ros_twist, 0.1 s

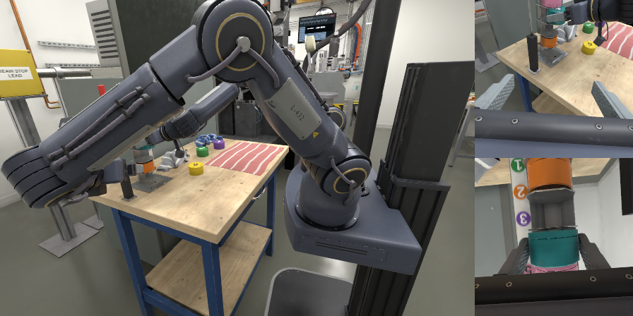R 708 39 1004, 91 -13 -39, 14 99 0, 66. L 558 331 1033, 43 -81 -39, -88 -47 0, 110. Base. Camera 121 686 1247, 30 -88 -37, -95 -31 -3

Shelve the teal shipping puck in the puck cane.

right_twist: {linear: {x: 0.068, y: -0.009, z: -0.005}, angular: {x: 0.00, y: 0.00, z: 0.00}}
right_gripper: {position: 0.060}
left_twist: {linear: {x: 0.000, y: 0.000, z: 0.000}, angular: {x: 0.00, y: 0.00, z: 0.00}}
left_gripper: {position: 0.110}
cmd_vel: {linear: {x: 0.000, y: 0.000}, angular: {z: 0.00}}
